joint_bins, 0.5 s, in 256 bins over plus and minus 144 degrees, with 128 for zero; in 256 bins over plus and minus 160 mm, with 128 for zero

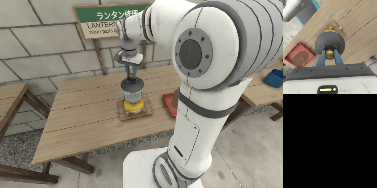R joints -19 6 103 0 72 -132, 477 143 306, 0 0 -100, 48 88 0, 27. Torso joints 406. Camera 2 142 676, 67 -7 -74, -11 -99 0

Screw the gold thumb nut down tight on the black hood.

128 128 128 128 128 181 0 128
